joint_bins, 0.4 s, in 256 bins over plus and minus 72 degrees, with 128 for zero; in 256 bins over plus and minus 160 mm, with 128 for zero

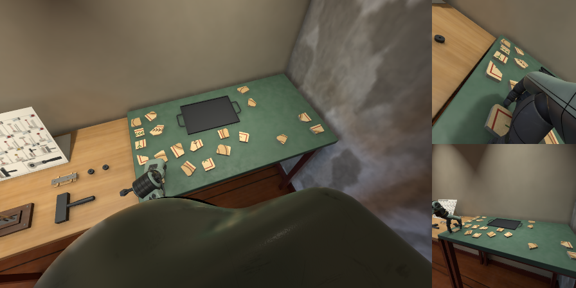R joints 0 -9 115 -17 -73 28, 511 -38 19, 0 0 -100, 89 -46 0, 47, tips 19 11 149, 20 102 150, 8 53 89, -13 48 80. Torso joints 744. Base. Camera 84 -43 850, 41 -33 -85, -62 -78 0

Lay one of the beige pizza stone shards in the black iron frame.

128 128 129 128 128 128 75 128 137 128 128 120 128 128 128 128 128 128 128 128 128 128 128
